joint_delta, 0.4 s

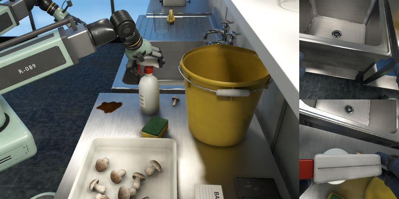R joints 20 104 38 22 -76 10, 600 -273 1093, 54 20 -82, 76 -53 38, 75, tips 0 -49 146, 12 44 146, -12 43 146. L joints 24 100 54 45 -80 28, 611 236 1103, 55 -51 -66, -63 -77 7, 126, tips 0 75 145, 12 -74 147, -12 -74 147. Torso joints 674. Camera 22 -968 1535, 54 65 -54, 76 -65 -3

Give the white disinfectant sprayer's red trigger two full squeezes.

R500501500500499501479t500534493i500467494m500470494
